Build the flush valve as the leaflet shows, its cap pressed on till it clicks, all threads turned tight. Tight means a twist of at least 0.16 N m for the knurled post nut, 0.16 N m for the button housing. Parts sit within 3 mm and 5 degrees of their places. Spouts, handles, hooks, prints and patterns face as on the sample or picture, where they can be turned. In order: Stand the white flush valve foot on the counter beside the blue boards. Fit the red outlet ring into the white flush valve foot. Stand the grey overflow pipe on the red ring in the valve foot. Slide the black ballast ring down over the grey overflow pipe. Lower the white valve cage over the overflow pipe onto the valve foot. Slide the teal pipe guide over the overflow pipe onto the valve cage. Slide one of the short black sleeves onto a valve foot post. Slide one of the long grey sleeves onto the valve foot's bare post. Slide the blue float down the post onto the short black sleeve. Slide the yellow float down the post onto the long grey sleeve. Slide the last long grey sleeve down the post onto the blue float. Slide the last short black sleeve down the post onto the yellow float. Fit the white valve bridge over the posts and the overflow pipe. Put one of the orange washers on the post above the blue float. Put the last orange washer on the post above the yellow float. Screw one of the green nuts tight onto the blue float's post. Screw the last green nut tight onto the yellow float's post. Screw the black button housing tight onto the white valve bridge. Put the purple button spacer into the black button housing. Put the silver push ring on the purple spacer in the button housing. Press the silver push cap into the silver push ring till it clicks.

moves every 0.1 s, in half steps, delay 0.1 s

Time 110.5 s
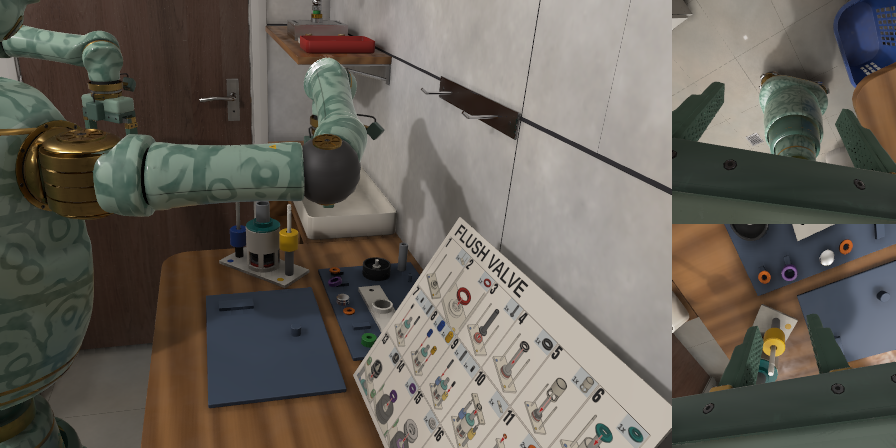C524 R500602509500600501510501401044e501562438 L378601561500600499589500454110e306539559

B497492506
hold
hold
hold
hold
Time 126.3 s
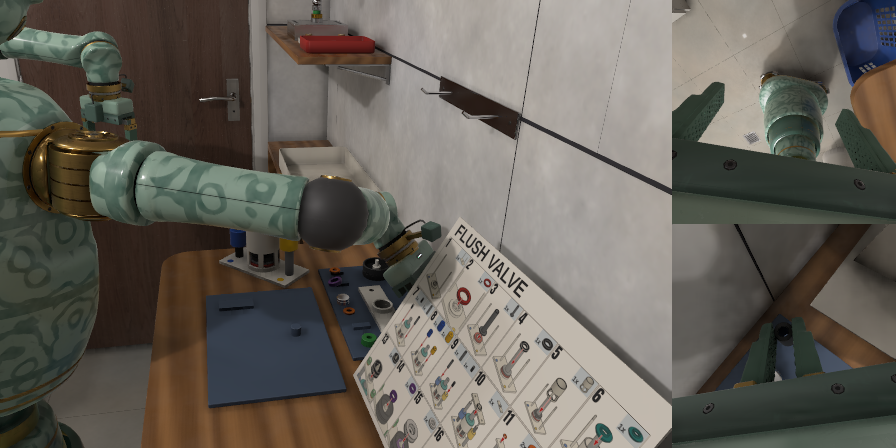C524 R553632462562571467453501412017e501568414 L378601560500600499589500455110e306539557

R445462538
R434460549e506486536
R427460553e506482544
R424458556e504484551
R421460556e503480561
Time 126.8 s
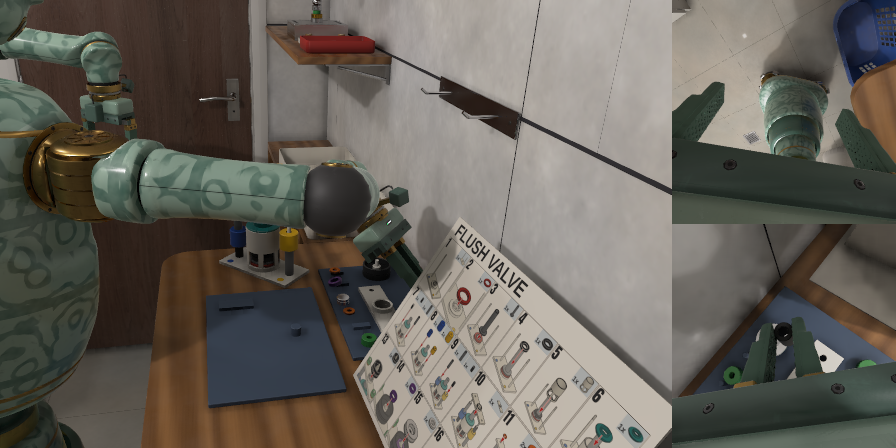C524 R538622473563571468453501412017e502565421 L378601560500600499589500455110e306539557

R421460556e501472565
R422460558
R424460556
R422460555
R422460555
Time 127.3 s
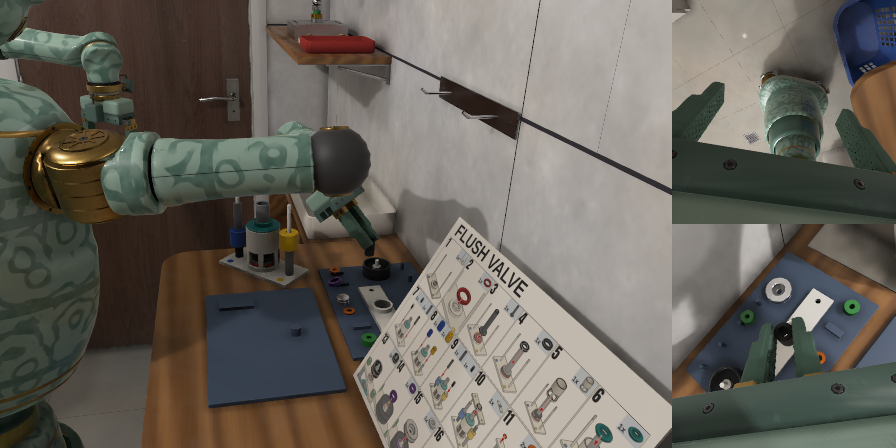C524 R515610490563571467453500412017e501554442 L378601560500600499589500455110e306539557

R422462558e467434581 Le500500500
R424464556e460438580
R422466555e456448575
R422472555e452454571
R427478553e449464568
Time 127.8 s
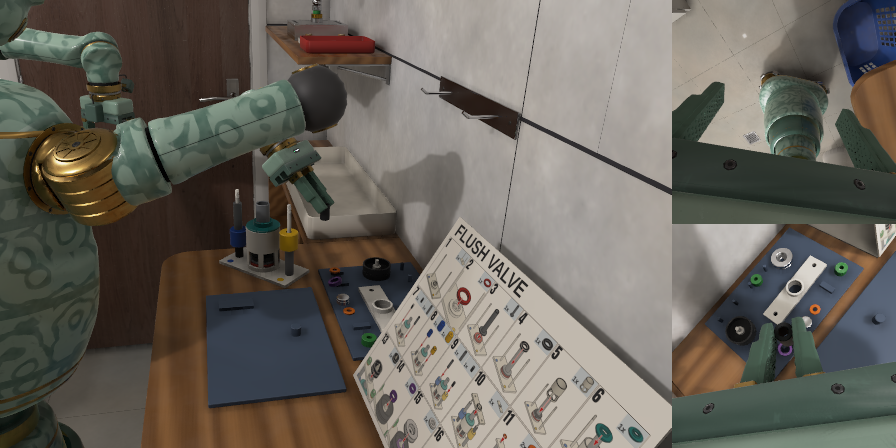C524 R494601505562571467453500412017e490539464 L378601560500600499589500455110e306539557

R438488545e455478557
R452496534e466492543
R470500520
R484504510
R493504504
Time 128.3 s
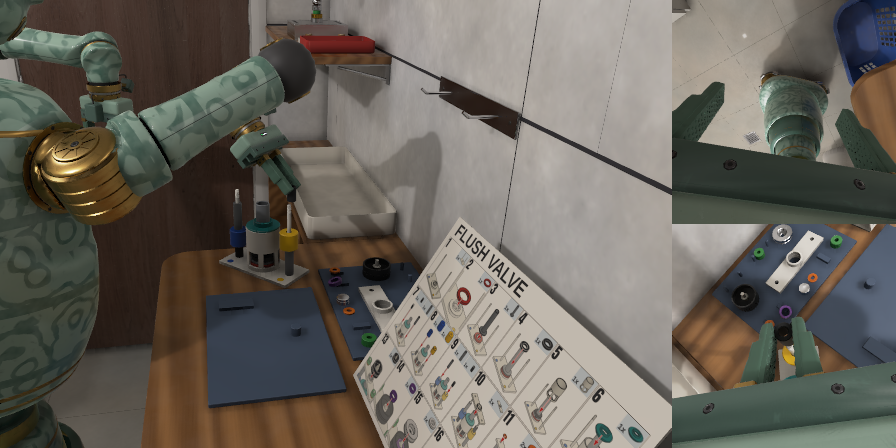C524 R481599515562571467453500412017e481536475 L378601560500600499589500455110e306539557

hold
hold
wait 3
R500498497
hold
R501498499
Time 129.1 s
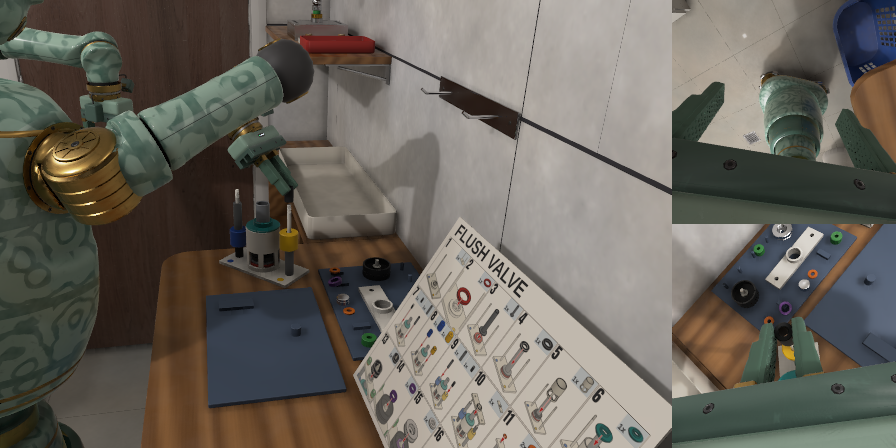C524 R480599515562571467453500412017e481536475 L378601560500600499589500455110e306539557

hold
hold
R499500499
R499504499
R499508499503500500500
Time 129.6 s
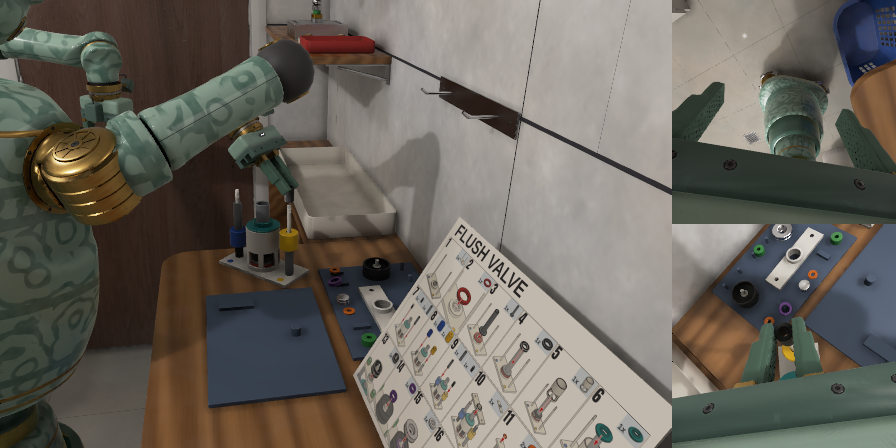C524 R481600515562571467453500412017e482536475 L378601560500600499589500455110e306539557

R499510499
R500510497500500500500
R501510499
R500508500
R500506500
